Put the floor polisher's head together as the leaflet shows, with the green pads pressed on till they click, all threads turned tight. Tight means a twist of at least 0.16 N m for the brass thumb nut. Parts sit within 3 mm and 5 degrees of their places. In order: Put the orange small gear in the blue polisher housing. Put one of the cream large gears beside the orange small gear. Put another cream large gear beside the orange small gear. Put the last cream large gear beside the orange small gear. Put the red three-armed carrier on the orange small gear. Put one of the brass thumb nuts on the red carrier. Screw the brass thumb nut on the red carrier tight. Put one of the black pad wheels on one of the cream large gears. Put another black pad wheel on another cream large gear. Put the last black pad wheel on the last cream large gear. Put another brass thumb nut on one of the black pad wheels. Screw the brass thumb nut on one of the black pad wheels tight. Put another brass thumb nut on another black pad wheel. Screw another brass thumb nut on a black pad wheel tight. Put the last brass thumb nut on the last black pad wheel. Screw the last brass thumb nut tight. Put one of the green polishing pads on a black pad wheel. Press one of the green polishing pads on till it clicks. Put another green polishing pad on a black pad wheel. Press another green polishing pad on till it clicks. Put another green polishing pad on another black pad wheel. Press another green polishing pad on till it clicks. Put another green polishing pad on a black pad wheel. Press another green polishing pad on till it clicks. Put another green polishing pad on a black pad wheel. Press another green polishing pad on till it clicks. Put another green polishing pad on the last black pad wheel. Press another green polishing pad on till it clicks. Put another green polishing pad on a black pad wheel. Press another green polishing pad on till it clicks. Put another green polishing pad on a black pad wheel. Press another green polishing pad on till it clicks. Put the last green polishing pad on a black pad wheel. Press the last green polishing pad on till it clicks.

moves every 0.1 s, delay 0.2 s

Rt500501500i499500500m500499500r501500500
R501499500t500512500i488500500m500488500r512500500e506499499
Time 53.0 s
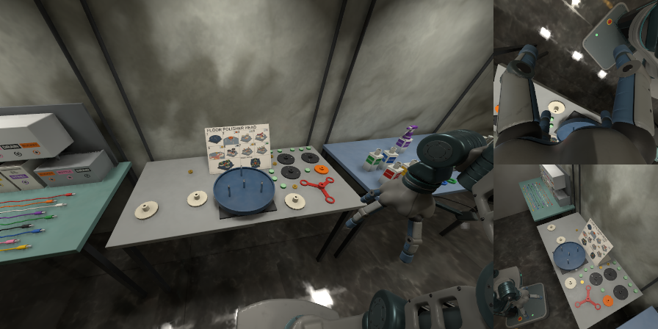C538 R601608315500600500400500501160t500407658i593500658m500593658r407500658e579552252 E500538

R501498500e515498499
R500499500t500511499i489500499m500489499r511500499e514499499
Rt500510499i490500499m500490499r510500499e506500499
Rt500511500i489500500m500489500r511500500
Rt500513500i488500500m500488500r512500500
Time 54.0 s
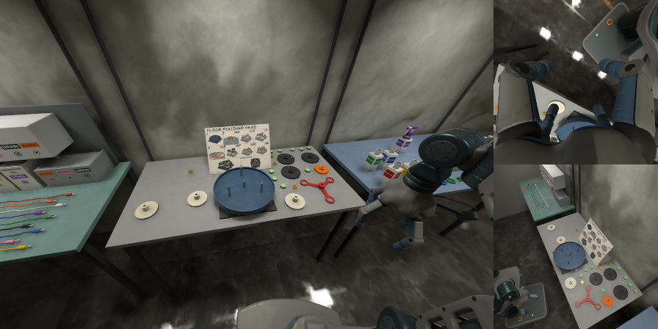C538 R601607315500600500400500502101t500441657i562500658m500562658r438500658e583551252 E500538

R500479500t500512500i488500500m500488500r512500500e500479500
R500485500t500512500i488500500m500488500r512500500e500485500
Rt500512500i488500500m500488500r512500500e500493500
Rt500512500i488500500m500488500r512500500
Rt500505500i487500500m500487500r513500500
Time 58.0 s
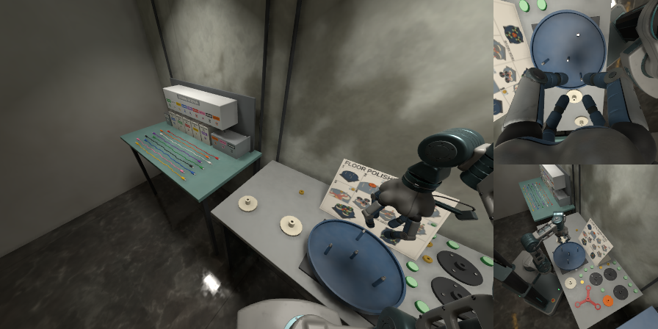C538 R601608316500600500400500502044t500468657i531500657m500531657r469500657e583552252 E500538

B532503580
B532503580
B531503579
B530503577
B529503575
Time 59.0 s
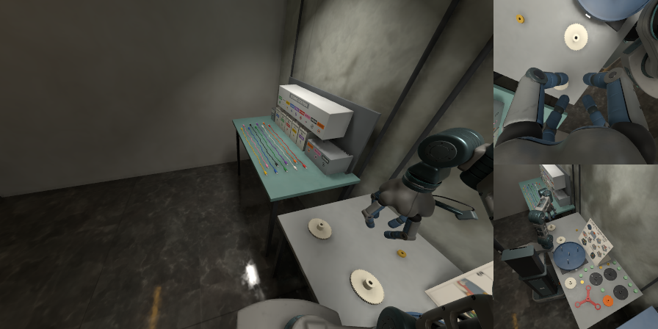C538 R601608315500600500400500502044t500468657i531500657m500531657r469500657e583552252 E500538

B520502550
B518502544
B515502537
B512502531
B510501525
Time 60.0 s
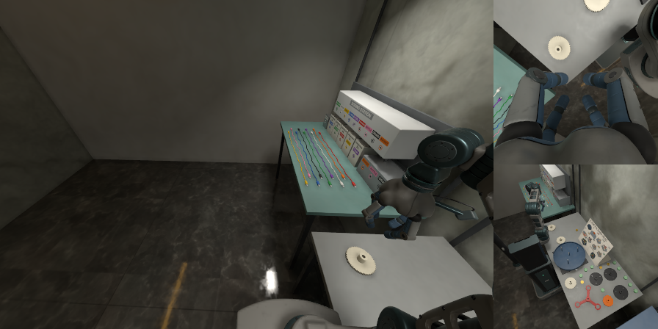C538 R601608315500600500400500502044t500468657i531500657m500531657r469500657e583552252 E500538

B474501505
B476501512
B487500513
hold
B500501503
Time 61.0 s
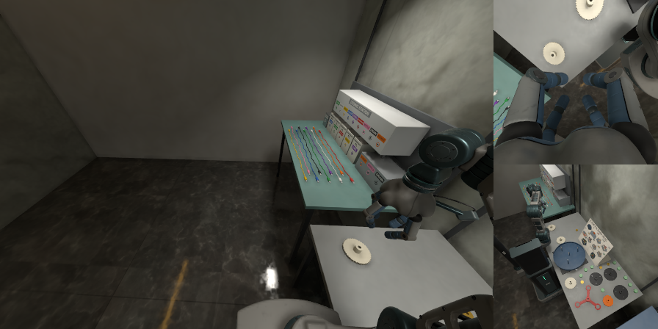C538 R601608315500600500400500502044t500468657i531500657m500531657r469500657e583551252 E500538

B494500502
B493500502
B492500501
B491500501
B491500502
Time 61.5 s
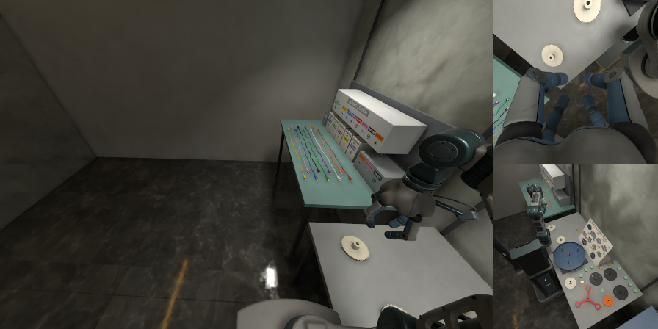C538 R601608315500600500400500502044t500468657i531500657m500531657r469500657e583552252 E500538

B491500502
B491500501
B490500501
B489500501
B489500501
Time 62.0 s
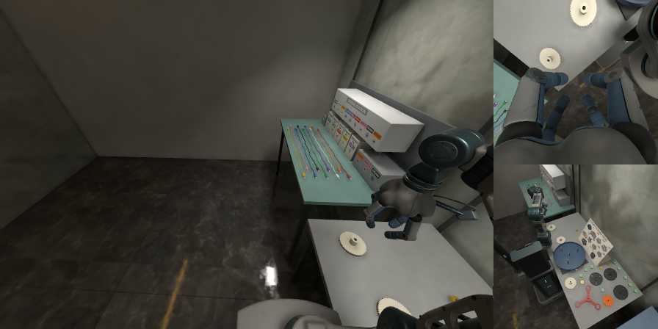C538 R601608315500600500400500502044t500468657i531500657m500531657r469500657e583552252 E500538

B490500501
B490500501
B489500501
B489500501
B490500501
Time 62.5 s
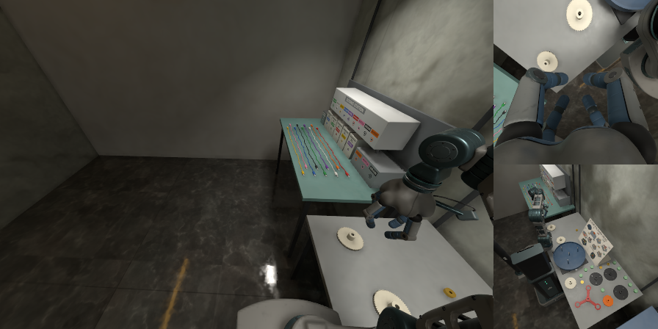C538 R601608315500600500400500502044t500468657i531500657m500531657r469500657e583552252 E500538

B491500501
B491500501
B491500500
B492500500
B492500500
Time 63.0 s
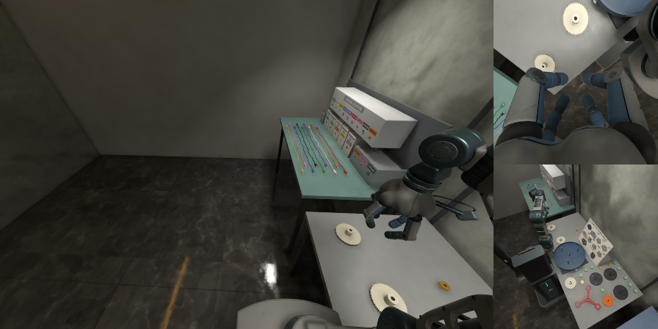C538 R601608315500600500400500502044t500468657i531500657m500531657r469500657e583552252 E500538

B493500500
B494500500
B495500499
B495500499
B496500499
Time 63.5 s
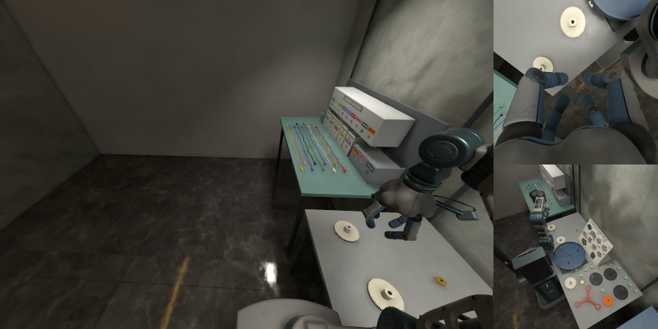C538 R601608315500600500400500502044t500468657i531500657m500531657r469500657e583551252 E500538

B497500500
B498500500
hold
hold
B501500500
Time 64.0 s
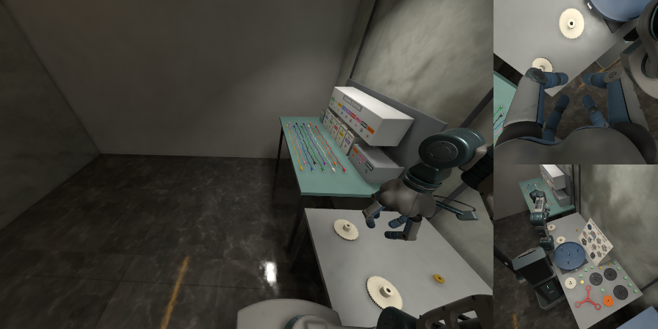C538 R601608315500600500400500502044t500468657i531500657m500531657r469500657e583551252 E500538

B507500500
B512500499
hold
hold
hold
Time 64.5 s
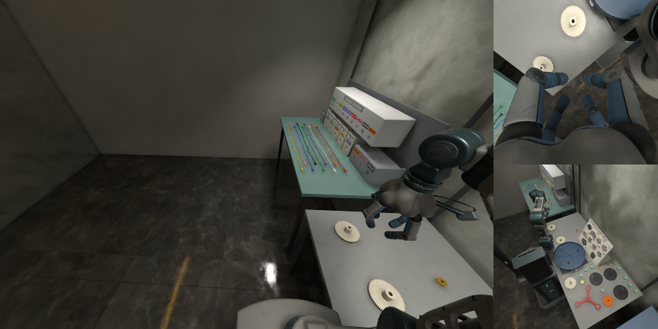C538 R601608315500600500400500501044t500468657i531500657m500531657r469500657e583551251 E500538

hold
hold
hold
hold
hold
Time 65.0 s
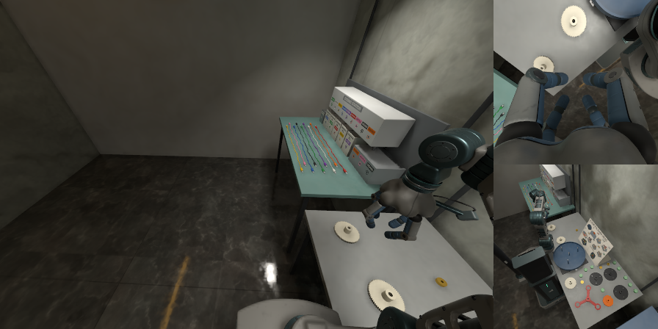C538 R601608315500600500400500502044t500468657i531500657m500531657r469500657e583552252 E500538

hold
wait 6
E491501
E471505
E442509
E412514
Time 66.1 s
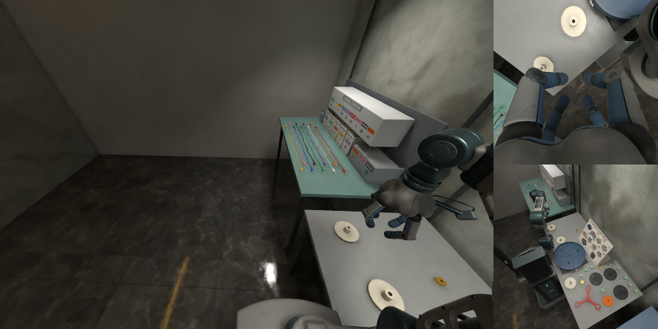C538 R600608317500600500400500500044t500468657i531500657m500531657r469500657e583551254 E499538

E384518
E362522
E348524
E341525
E343524
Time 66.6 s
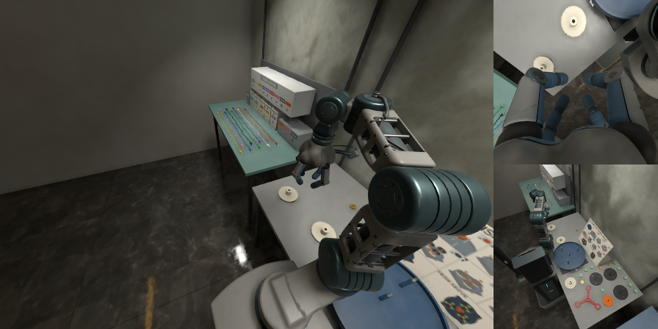C544 R535605357500600500416500446044t500468657i531500657m500531657r469500657e555549294 E467543

E354523
E372520
E397516
E428511
hold
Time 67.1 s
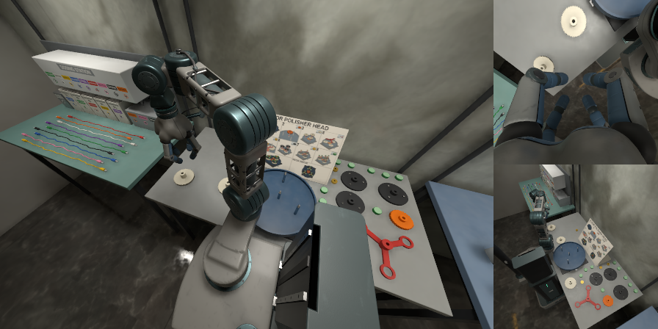C551 R430602343500600500480500402044t500468657i531500657m500531657r469500657e489546314 E421550

hold
hold
hold
hold
hold
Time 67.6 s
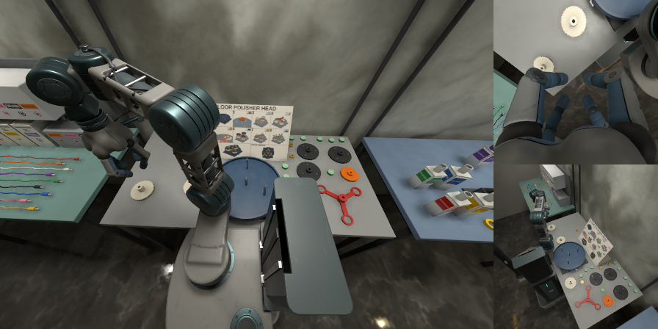C552 R410602329500600500499500400044t500468657i531500657m500531657r469500657e473546311 E410552

hold
B500500497
B500500486
B500500471
B500500464
B500500470
R500500500 B499500487
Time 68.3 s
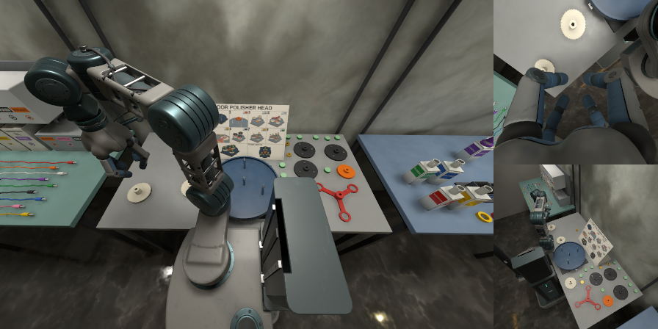C552 R410602329500600500499500400044t500468657i531500657m500531657r469500657e474546311 E410552

B490500499
B475500503
B460500503
B451500503
B448500502
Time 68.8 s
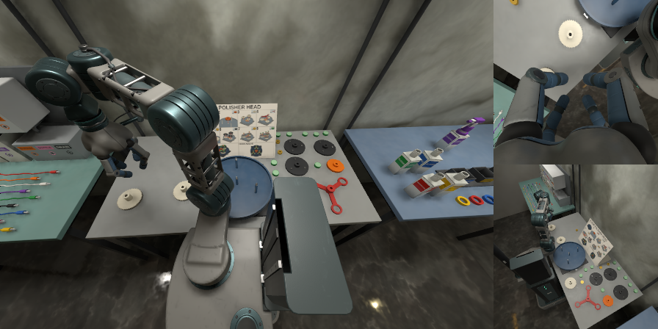C552 R410602329500600500499500400044t500468657i531500657m500531657r469500657e476546311 E410552

B450500501
B458500501
B471500501
B487500501
hold
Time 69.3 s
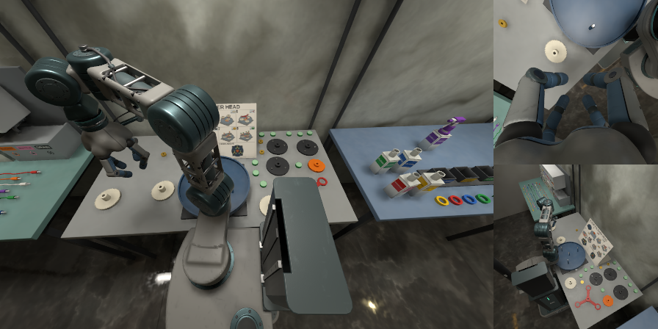C552 R409602329499600500499500400044t500468657i531500657m500531657r469500657e473546311 E410552

hold
hold
hold
hold
hold
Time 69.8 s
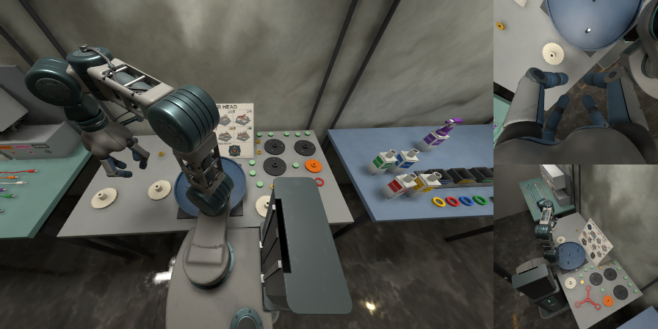C552 R410602329500600500499500400044t500468657i531500657m500531657r469500657e473546311 E410552

hold
R500500501 B500500500
R500501506500503500500
R502503517499509501500
R505505531498516501500
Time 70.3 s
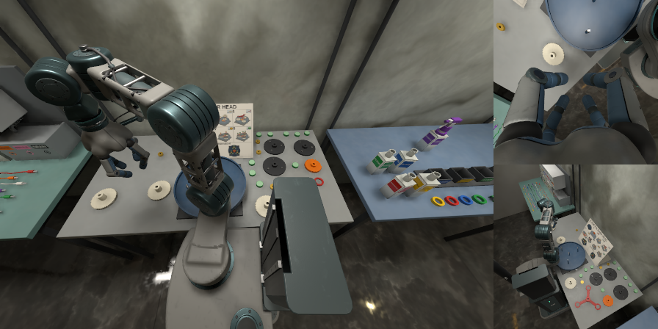C552 R410602329500600500499500400044t500468657i531500657m500531657r469500657e473546311 E410552

R511506545498523502500
R518508560498530503500
R532510574498536503500e507501511
R549512586499541503500e510502514
R569515592501544503500e517503517
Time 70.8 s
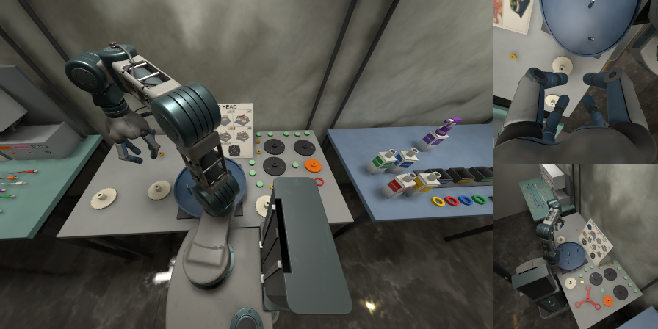C552 R416606352496600496460495409044t500468657i531500657m500531657r469500657e474546316 E410552

R593516592502546503500e524504520
R612518583503545502500e528505520
R623521567503541500500e530506519
R626522547502536498500e531507518
R624523528501531497500e531508516
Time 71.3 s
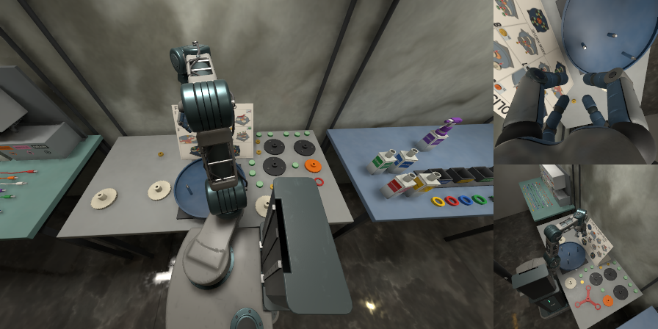C552 R461616396490599502407491465044t500468657i531500657m500531657r469500657e486549328 E410552

R618524512501526496500e530509513
R611524498500522496500e530509510
R603524486499520496500e530509507
R595523476498519497500e530509504
R586521469498517497500e529509501
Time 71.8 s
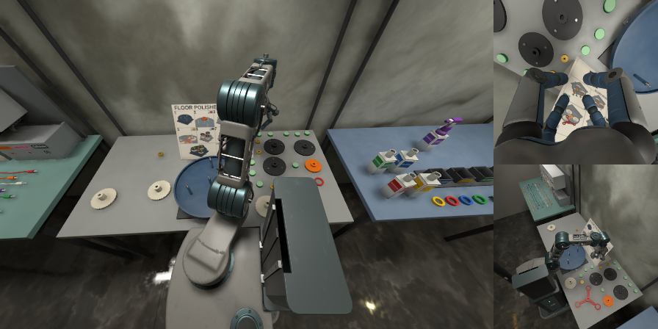C552 R524629405495600504401495514044t500468657i531500657m500531657r469500657e504554336 E410552

R574520465498515497500e526509498
R561517465498513498500e522508496
R548514468498510498500e518506496
R536511474499507498500e513505496
R523507481499505499500e508503497
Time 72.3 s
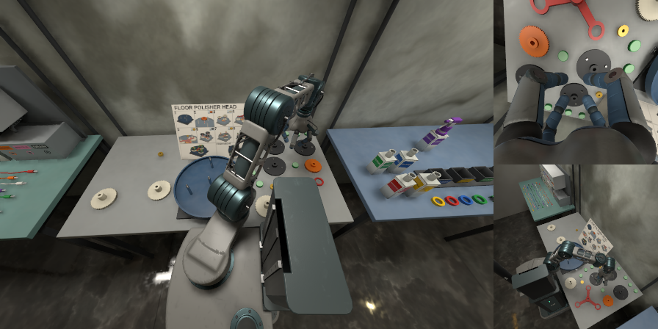C552 R564639388498600501409498541044t500468657i531500657m500531657r469500657e518559335 E410552

R511503490499503499500e503502499
R503501497
hold
hold
R505495502500502500500
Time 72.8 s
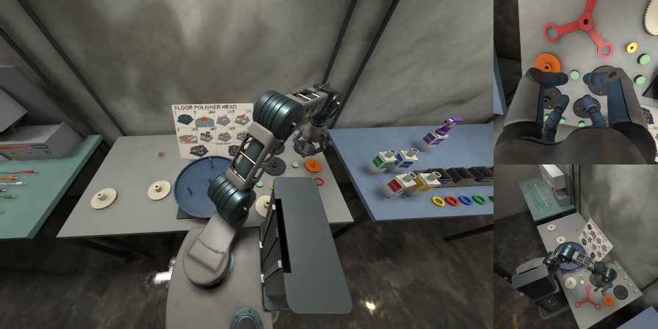C552 R572642381500600500412500547044t500468657i531500657m500531657r469500657e520560334 E410552

R513491505500504500500
R524494510500506500500
R533501514500508500500
R536512514500509500500
R534522513501509500500
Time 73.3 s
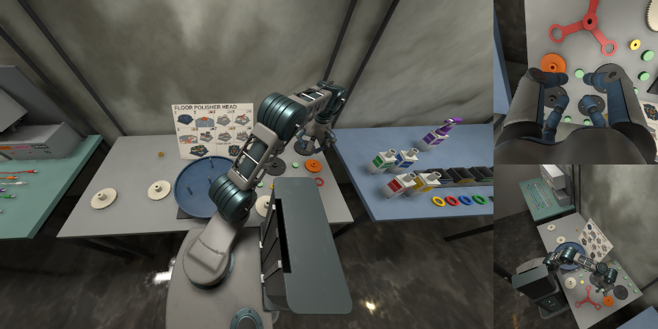C552 R580640384500600500415500553044t500468657i531500657m500531657r469500657e528567337 E410552

R526533511501509500500
R518541508501510499500
R510543505500510499500
R504538502500508499500
R501530501501506499500
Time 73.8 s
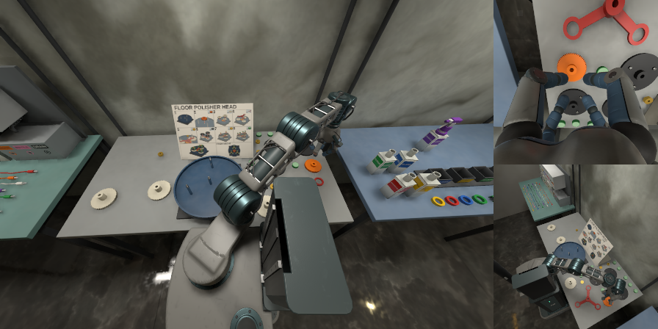C552 R593655389500600500426500567044t500468657i531500657m500531657r469500657e540584342 E410552

R500520500501505500500
R500510500
hold
hold
hold
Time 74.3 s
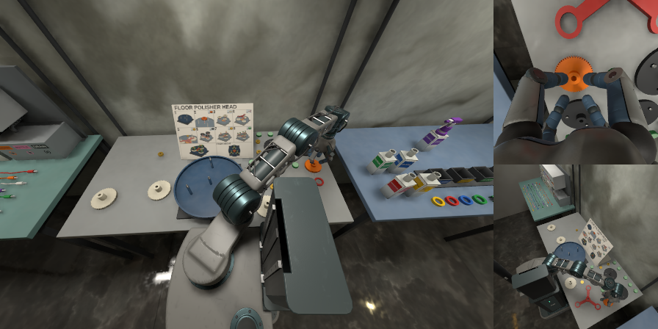C552 R594667390500600500432500574044t500468657i531500657m500531657r469500657e541588343 E410552

hold
R502508497
R503516495
R503520496
R501519498
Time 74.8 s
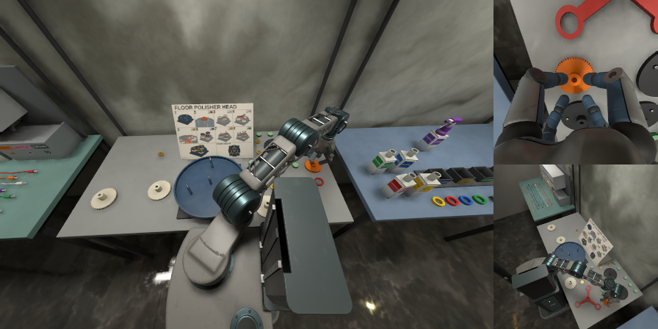C552 R595670389500600500432500573044t500468657i531500657m500531657r469500657e541588343 E410552

R500514499
R500508500500500499500
hold
hold
hold
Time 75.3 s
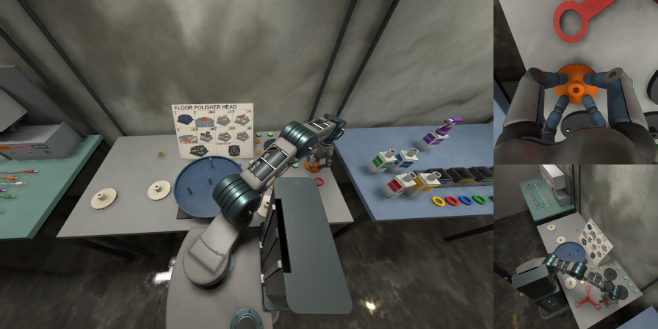C552 R595676388500600500432500573044t500468657i531500657m500531657r469500657e542591344 E410552

Rt500505500i496500500m500496500r504500500
R500501500
Rt500505500i496500500m500496500r504500500
Rt500505500i496500500m500496500r504500500
Rt500505500i496500500m500496500r504500500
Rt500505500i496500500m500496500r504500500
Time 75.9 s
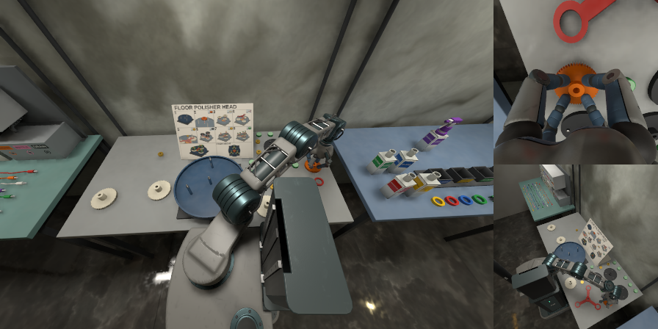C552 R596676388501600500432500574034t500474657i527500657m500527657r473500657e542591344 E410552

Rt500505500i496500500m500496500r504500500
Rt500505500i496500500m500496500r504500500
Rt500499500i501500500m500501500r504500500
Rt500502499i499500499m500498499r501500499
Rt500508496i488500495m500488495r510500495
Rt500515493i478500490m500479490r519500490
Rt500519490i473500485m500472485r525500486
Rr525500486
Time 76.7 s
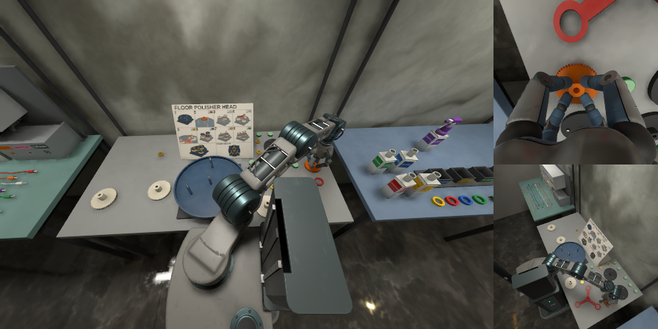C552 R595676388500600500432500573023t500480657i522500657m500522657r479500657e542591344 E410552

hold
Ri475500486
hold
R499499500
R498491500
R495481499
R484474496
R471472492
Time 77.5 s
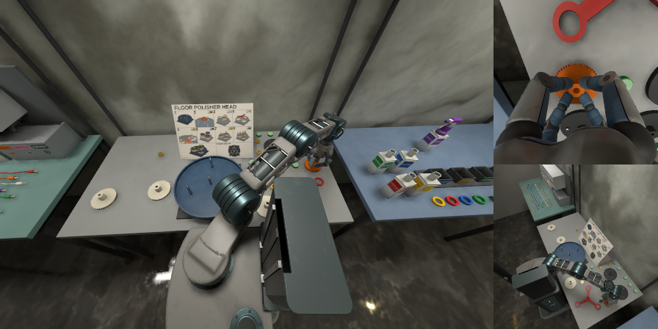C552 R594673388500600500432500573023t500481657i522500657m500522657r480500656e541588343 E410552

R460473490
R454476488
R451480487
R449482487
R449484487
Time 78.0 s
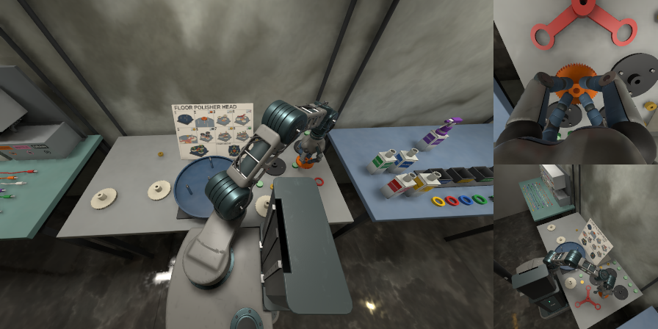C552 R574660383501600501432500573023t500481657i522500657m500522657r480500656e523567339 E410552

R449485486
R449486486e463476483
R448486487
R449487487
R448487487
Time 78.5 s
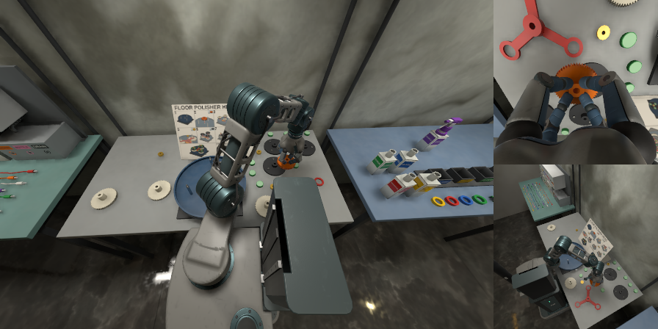C552 R547652376501600501432500573023t500481657i522500657m500522657r480500656e501553331 E410552

R448488487
R449488486
R449489486
R448489487
R448489487
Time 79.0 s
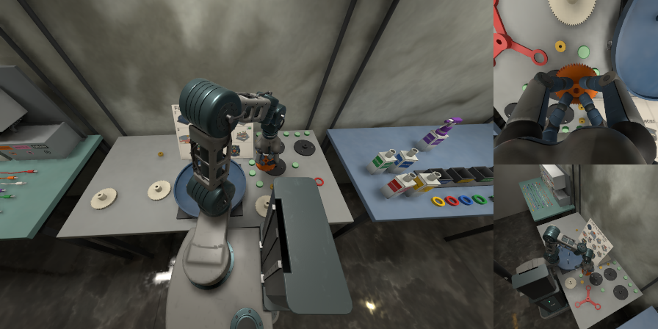C552 R519646369501600501432500573023t500481657i522500657m500522657r480500656e479547319 E410552

R448489487
R449489487
R449489487
R448489487t500517492
R448491487
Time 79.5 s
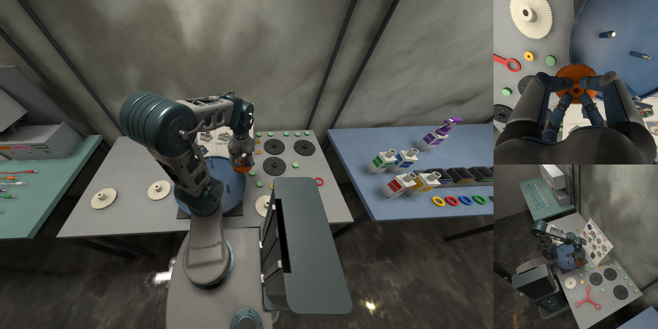C552 R491641362501600501432500574023t500481657i522500657m500522657r480500656e460546304 E410552

R448494486
R449498487
R454505488
R461512491
R475516494
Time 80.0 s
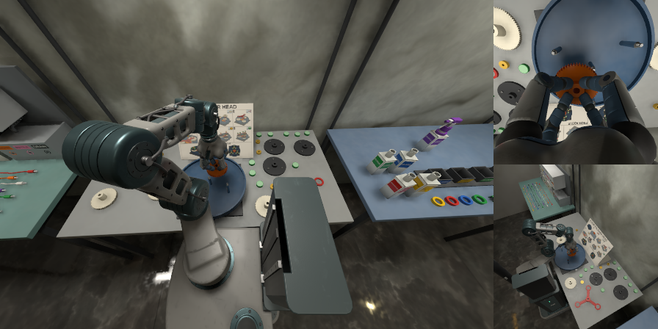C552 R464639355501600501432500573023t500481657i522500657m500522657r480500656e449548289 E410552

R488516497e493497506
R496510499
hold
hold
R501500500
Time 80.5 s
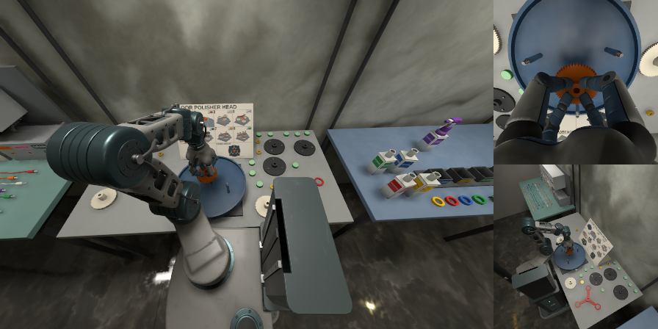C552 R457645354501600500432500573023t500481657i522500657m500522657r480500656e446547290 E410552

hold
hold
hold
R502504498
R504510497e497499505
R504514498e495498510
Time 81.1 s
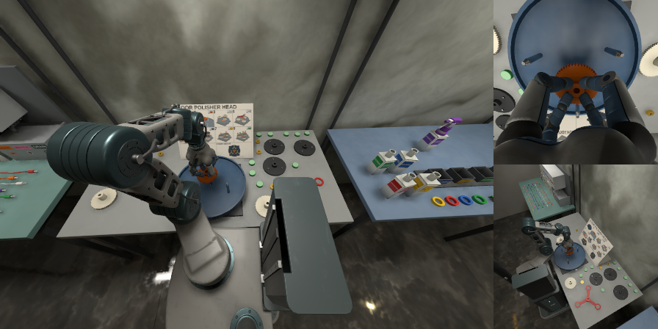C552 R457646354500600500432500573023t500481657i522500657m500522657r480500656e446547290 E410552

R501515499e495497513
R500519500e496497516
R500524500500500500500e497498521
R500527500e498499523
R500525500e500500523
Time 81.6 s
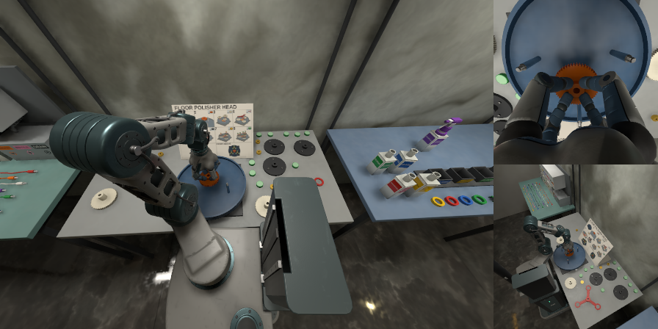C552 R458655353500600500432500573023t500481657i522500657m500522657r480500656e444546299 E410552

R500518500e500501516
R500510500e500501509
R500504500e500501503
Re500500501
hold
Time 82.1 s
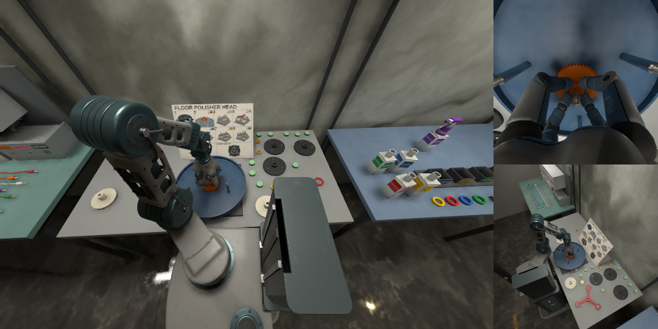C552 R458664353500600500432500573023t500481657i522500657m500522657r480500656e445546306 E410552

hold
Rt500509496i487500494m500486493r513500494
Rt500499500i501500500m500499500r501500500
Rt500498500i502500500m500502500r498500500
Rt500496500i504500500m500504500r496500500
Rt500490500i509500500m500510500r490500500
Rt500488500i511500500m500511500r490500500
Rt500488500i511500500m500511500r491500500
Rt500491501i508500501m500508501r493500501
